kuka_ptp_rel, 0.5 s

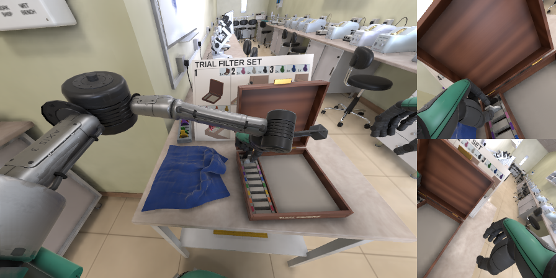R joints 83 79 -53 117 80 -72 23, 519 -295 180, 1 1 -100, 97 25 1, 40, tips 15 19 124, 21 74 125, 4 74 125, -12 75 122, -28 77 109. L joints 108 20 -100 108 56 -94 108, 507 -2 63, 2 4 -100, -94 -34 -3, 3, tips 15 -34 125, 15 -60 126, 7 -44 70, -10 -41 63, -22 -39 57. Torso joints 175. Base. Head 17 31. Camera 180 26 424, 70 25 -67, 28 -96 -6

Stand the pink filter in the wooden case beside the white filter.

R: PTP_REL {A1 -0.28, A2 -0.11, A3 -0.24, A4 -0.02, A5 -0.29, A6 0.24, A7 0.10}
R: GRIP(40.3)
L: PTP_REL {A1 3.16, A2 3.79, A3 1.87, A4 3.61, A5 3.11, A6 -0.72, A7 -1.74}
L: GRIP(2.2)
L: SET_index({index_x 0.0, index_y 1.1, index_z 0.0})
L: SET_middle({middle_x 0.0, middle_y 0.1, middle_z 2.4})
L: SET_ring({ring_x 0.0, ring_y 0.3, ring_z 1.6})
L: SET_little({little_x -1.0, little_y -0.7, little_z 1.4})
SET_torso({t1 2.0})
